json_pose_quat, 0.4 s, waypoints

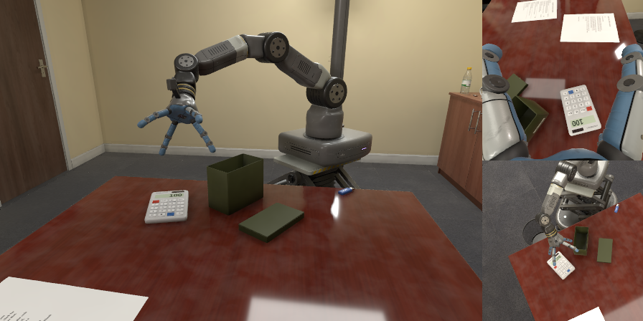R 84 -596 181, 57 -43 -69, -81 -17 -56, 126, tips 0 -95 107, 95 0 109, 0 96 108, -96 0 108. Camera 789 -906 390, -78 54 -32, 58 82 -1
{"arm": {"position": [0.084, -0.596, 0.181], "rotation": [0.048, -0.661, 0.640, -0.388], "gripper": 0.126, "thumb": [0.000, -0.095, 0.107], "index": [0.095, 0.000, 0.109], "middle": [0.000, 0.096, 0.108], "ring": [-0.096, 0.000, 0.108]}}

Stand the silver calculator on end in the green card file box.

{"arm": {"position": [0.043, -0.625, 0.113], "rotation": [0.043, -0.684, 0.579, -0.441], "index": [0.096, 0.000, 0.107], "middle": [0.000, 0.097, 0.108], "ring": [-0.096, 0.000, 0.107]}}
